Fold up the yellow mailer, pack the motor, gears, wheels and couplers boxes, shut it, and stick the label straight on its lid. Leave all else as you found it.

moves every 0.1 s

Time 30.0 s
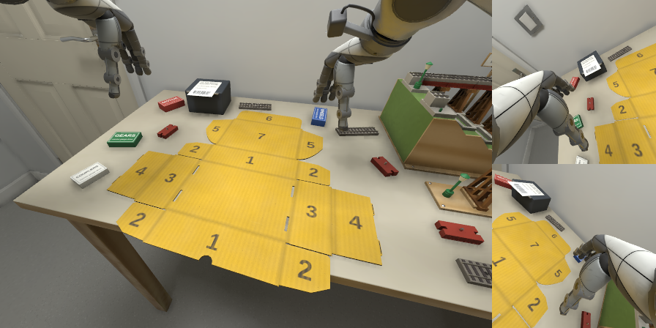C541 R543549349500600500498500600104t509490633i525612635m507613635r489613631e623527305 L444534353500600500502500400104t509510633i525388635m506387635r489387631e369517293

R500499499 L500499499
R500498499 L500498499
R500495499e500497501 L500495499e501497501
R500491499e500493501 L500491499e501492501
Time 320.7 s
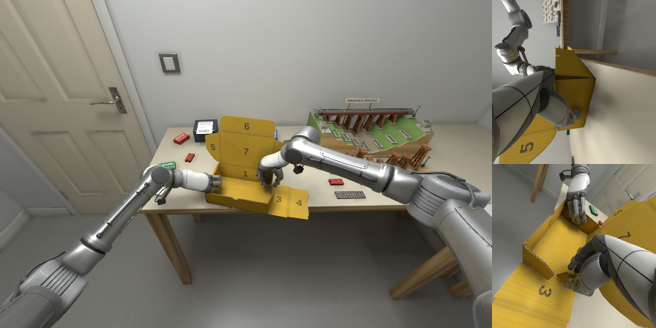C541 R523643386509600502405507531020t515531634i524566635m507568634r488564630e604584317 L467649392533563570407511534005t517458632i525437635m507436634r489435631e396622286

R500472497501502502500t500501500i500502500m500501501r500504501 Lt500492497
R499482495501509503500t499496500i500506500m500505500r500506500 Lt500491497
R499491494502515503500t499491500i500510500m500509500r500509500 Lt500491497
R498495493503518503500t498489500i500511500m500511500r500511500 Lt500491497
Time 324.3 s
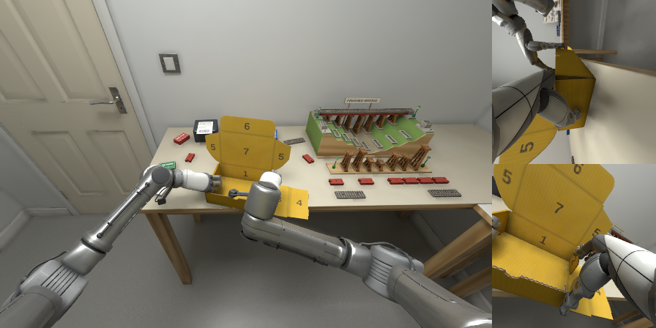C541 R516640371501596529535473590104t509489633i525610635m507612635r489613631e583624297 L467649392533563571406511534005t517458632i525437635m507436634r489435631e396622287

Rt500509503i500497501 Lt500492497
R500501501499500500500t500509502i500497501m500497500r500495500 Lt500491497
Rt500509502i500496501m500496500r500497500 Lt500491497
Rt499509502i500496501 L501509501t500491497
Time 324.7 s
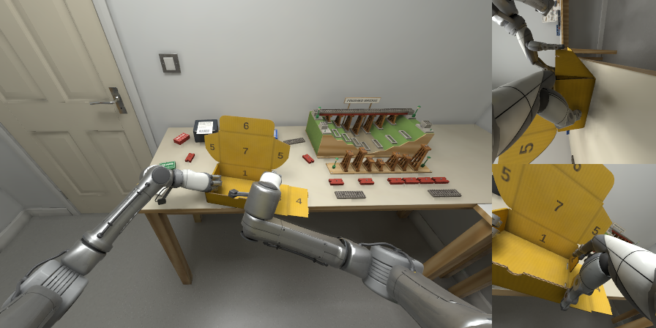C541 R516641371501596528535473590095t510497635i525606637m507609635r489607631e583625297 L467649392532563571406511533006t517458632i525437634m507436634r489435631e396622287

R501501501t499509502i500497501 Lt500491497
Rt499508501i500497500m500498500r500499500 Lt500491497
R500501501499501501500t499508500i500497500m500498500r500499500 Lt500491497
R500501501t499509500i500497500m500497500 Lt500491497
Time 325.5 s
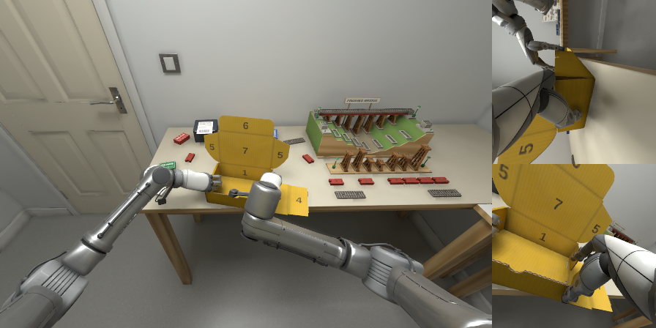C541 R517641371501596527536475590078t511505637i524595639m507604635r489605631e583625297 L467649392532563571406511533006t517459632i524437634m507437634r489435631e396622287

R500501501499500500500t499512500i500501499 Lt500491497
Rt498512500 L501509500t500490497
R501501501t499513499i500501498m500497500r500498500 Lt500490497
Rt499513499i500501498 Lt500490497
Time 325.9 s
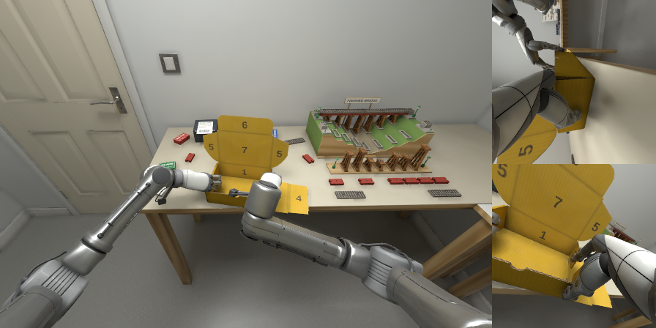C541 R517642371500597526536476590069t512512637i524592639m507602635r489605631e583625297 L467649393532563571406511533006t517460633i524438634m507437634r489435631e397622287

Rt499514498i500498498m500496500r500497500 Lt501490497
Rt497481497i501514497m500505500r500502500 Lt501489497
Rt496476496i501514498 Lt501489497
Rt496473495 Lt501489497
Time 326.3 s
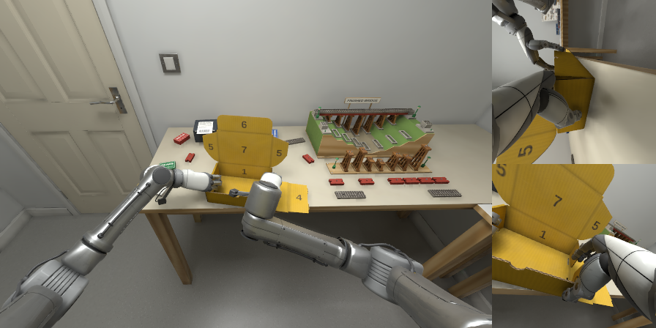C541 R517642371500597526536476590084t511503635i525602636m507604635r489605631e583625296 L467649393532563571406511533006t517459633i524438634m507437634r489435631e397622287

Rt499491498 Lt500490497
R500500500t500501501 Lt501490497
Rt501506502 Lt501490497
R500501501 Lt501490497
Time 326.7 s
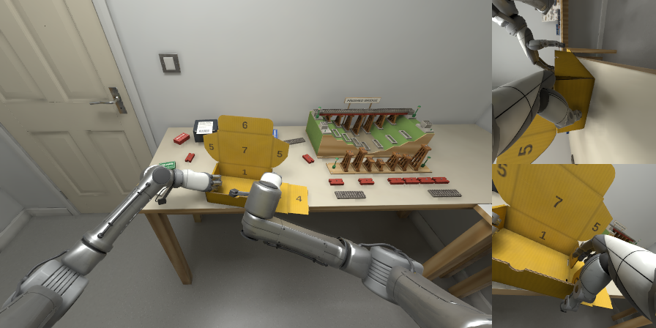C541 R517642371501597526536475590095t509494634i525605636m507605635r489605631e583625296 L467649392532563571406511533006t517459633i524438634m507437634r489435631e396622287

R500502501 Lt501490497
R500501501 Lt501490497
Rm500502500 Lt501490497
Lt501490497
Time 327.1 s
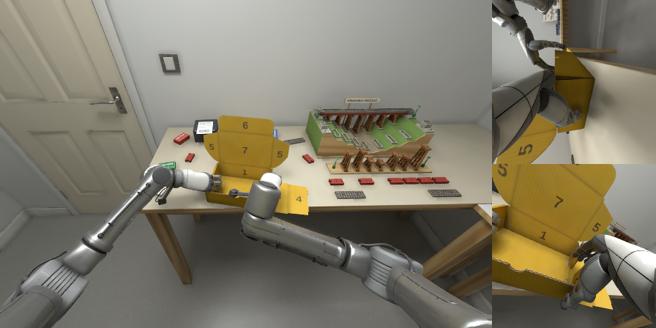C541 R517642371501596526536475590092t510497634i525605636m506604635r489605631e583625296 L467649392532563571406511533006t517459633i524438634m507437634r489435631e396622287

R500496500t500498500i500502500m500505500r500503500 Lt501490497
R500478499t499494500i500506500m500510500r500506500 Lt501490497
R502465499499500502500t499493499m500512500r500507500e499490512 Lt501490497
R510474501499498508500i500504499m500505500r500505500e513494503 Lt501490497
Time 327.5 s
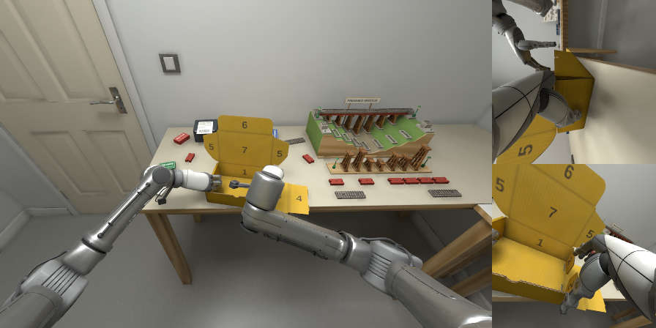C541 R517632371498597526536477590104t509491633i525611635m507615635r489612632e583623299 L467649392532563571406511533006t517459633i524438634m507437634r489435631e397622287

R518490504499496513500m500500499e525501489 Lt500490497
R522497506499496516500m500497500e530503481 Lt500490497
R522497506499496516500i500501500 Lt500490497
R522498506499496516500 Lt500490497
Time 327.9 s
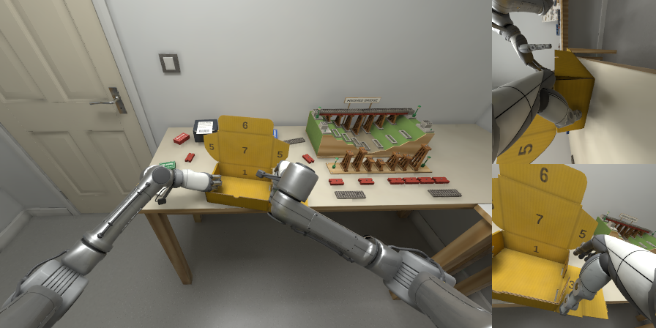C541 R525630373474594523535487593104t509490633i525613635m506613635r489613632e594623292 L467649392532563571406511533006t517459633i524438634m507437634r489435631e396622287

R520500506499496516500 Lt500490497
R514505506500496516500 Lt500490497
R508511507500496516500 Lt500490497
R505514507499496516500 Lt500490497
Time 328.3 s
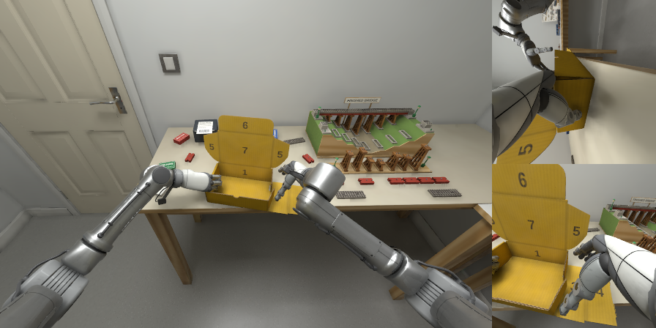C541 R530633376450585519530496595104t509489633i525612635m507613635r489613632e603625283 L467649392532563571406511533006t517459633i524438634m507437634r489435631e396622287

R504515507499496516500 Lt500490497
R503516507499496517500 Lt500490497
R503516507499496517500e508503487 Lt500490497
R503517507499496516500 Lt500490497
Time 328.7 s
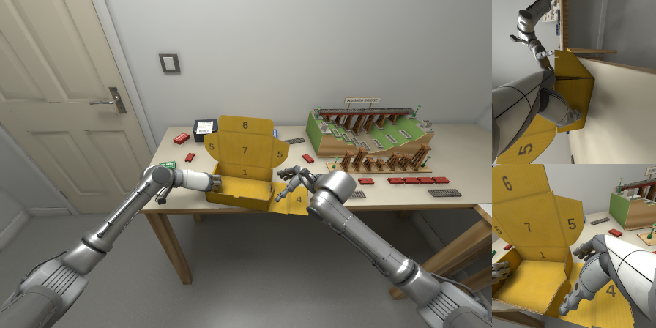C541 R530639379429569514523505597104t509489633i525612635m507613635r489613632e606627276 L467649392532563571406511533006t517459633i524438634m507437634r489435631e396622287

R503515507500496514500 Lt500490496
R502509504500498509500 Lt500490496
Lt500490497
Lt500490497
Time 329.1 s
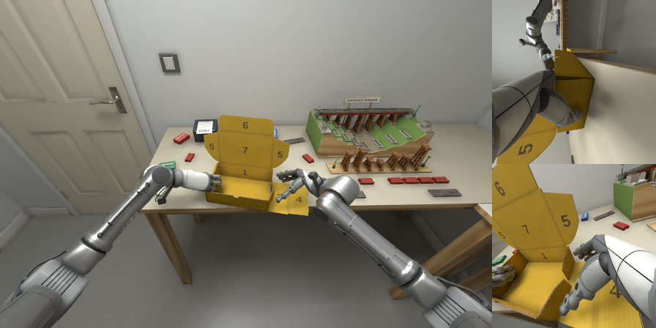C541 R531642380422561511520507598104t509489633i525612635m506613635r489613632e608627273 L467649392532563571406511533006t517459633i524438634m507437634r489435631e396622287

Lt500490497
Lt500490497
Lt500490497
R500500500t500499500i500503499m500501500 Lt500490497
Rt499492497i500512495m500507497r500503498 Lt500490497
Rt498481490i500525485m500512492r500512493 Lt500490497
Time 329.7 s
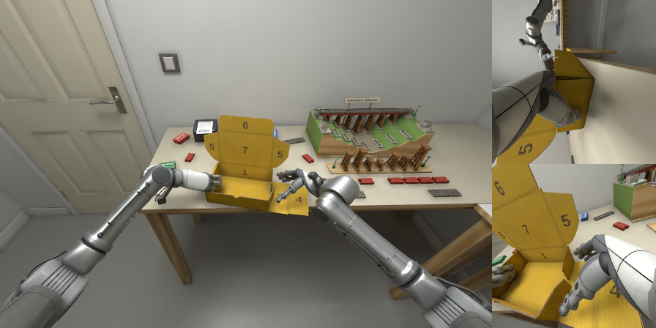C541 R531642380422561512520507598104t508488632i525616634m507614635r489614631e608627273 L467649392532563571406511533006t517459633i524438634m507437634r489435631e396622287

Rt497476486i500524482m500520485r500520487 Lt500490497
Rt498479485i500518482m500520484r500522484 Lt500490496
Ri500509487m500514488r500519484 Lt500490496
Rm500511491 Lt500490496
